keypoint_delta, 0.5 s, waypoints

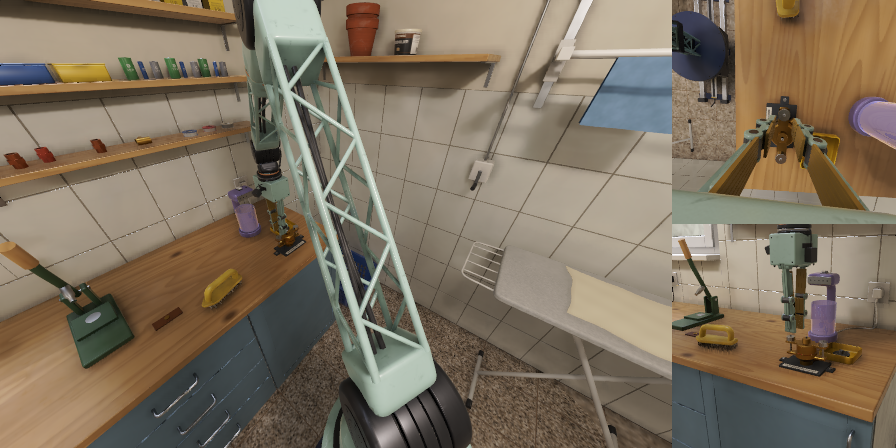R -249 585 792, 0 100 0, -75 0 67, 33. Base. Camera 713, 0 58 81, 100 0 0

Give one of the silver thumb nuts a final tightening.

R514499518514499536487499461
